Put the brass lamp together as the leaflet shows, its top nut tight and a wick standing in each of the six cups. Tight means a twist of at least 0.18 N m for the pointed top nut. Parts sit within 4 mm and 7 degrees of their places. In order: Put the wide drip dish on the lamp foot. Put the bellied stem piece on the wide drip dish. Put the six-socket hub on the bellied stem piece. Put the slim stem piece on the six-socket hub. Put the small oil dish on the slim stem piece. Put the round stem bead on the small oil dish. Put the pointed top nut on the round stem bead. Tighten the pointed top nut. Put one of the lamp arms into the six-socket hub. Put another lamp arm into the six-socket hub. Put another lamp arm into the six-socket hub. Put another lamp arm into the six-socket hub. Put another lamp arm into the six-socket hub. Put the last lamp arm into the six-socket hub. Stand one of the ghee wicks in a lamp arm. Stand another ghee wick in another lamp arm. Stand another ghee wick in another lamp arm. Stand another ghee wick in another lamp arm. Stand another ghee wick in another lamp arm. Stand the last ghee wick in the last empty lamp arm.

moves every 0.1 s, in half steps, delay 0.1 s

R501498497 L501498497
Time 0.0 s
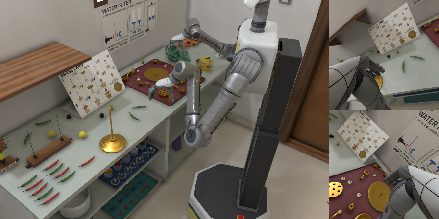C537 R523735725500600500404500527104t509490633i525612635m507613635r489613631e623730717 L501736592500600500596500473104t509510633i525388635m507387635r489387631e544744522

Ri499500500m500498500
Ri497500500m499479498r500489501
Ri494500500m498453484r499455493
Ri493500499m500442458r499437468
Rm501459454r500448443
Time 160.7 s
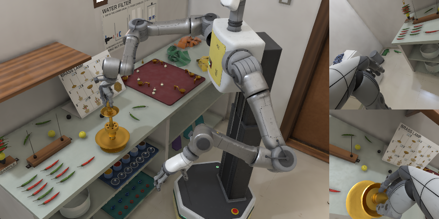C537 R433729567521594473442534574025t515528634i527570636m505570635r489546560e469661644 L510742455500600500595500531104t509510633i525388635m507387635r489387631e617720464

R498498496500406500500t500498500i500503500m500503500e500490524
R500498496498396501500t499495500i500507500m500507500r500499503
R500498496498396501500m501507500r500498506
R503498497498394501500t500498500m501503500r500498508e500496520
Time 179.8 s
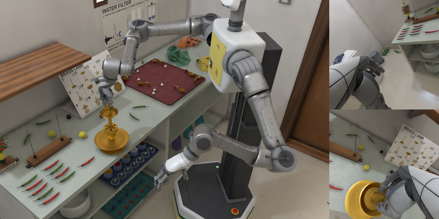C537 R433729565521594473443534575019t515531634i527569635m507563634r489547560e469662643 L510742455500600500595500531104t509510633i525388635m507387635r489387631e617721464

Rt503542480
Rt503541480
Rt501530488i496484494m500495497
Rt500509498i499495499m500498500
Rt500499500i501500500m500501500
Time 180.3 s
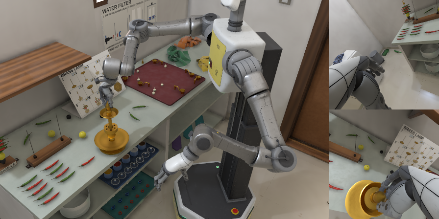C537 R433729564521594473443534575020t515531634i526570635m506564634r489547560e469662642 L510742455500600500595500531104t509510633i525388635m507387635r489387631e617721464

Ri501500500
R500500504t500500499i500501500m500501500
Ri500501500m500501500
Rt500499499i500504500m500504500
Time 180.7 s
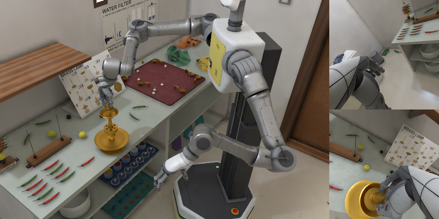C537 R433729565521594473443534575024t515527634i527571635m506565634r489547560e469662643 L510742455500600500595500531104t509510633i525388635m507387635r489387631e617721464

Rt499496500i500507500m500510500r500498503
Rt499494500i499509500m500512501r500497507
Ri499506500r500497507
Rt500498500i499502500m501505500r500499506
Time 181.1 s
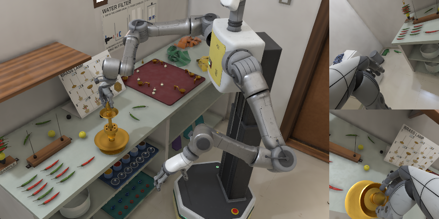C537 R433729565521594473443534575040t514522634i526580635m506577635r489544567e469662643 L510742455500600500595500531104t509510633i525388635m507387635r489387631e617721464

Rt500501500i499499500m501502500r500500504
Rr500500503
hold
hold
hold
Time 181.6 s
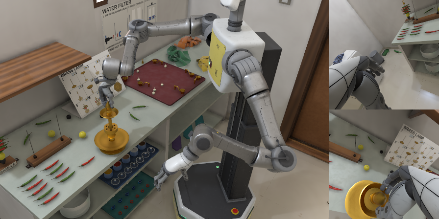C537 R433729565521594473443534575040t514523634i525579635m507578635r489543571e469662643 L510742455500600500595500531104t509510633i525388635m507387635r489387631e617721464

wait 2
R498496496500506500500
R496496491500512500500
R497498495500516500500
R501498502498520501500
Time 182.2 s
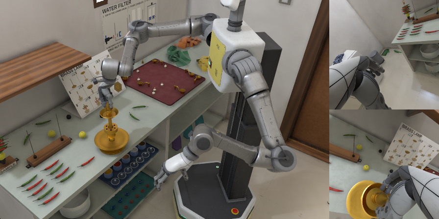C537 R432729563519594472448534578040t514523634i525579635m507578635r489543571e469662641 L510742455500600500595500531104t509510633i525388635m507387635r489387631e617721464

R502498504498522501500
R503498505500522500500
R503498503500518500500
R504498500500514500500
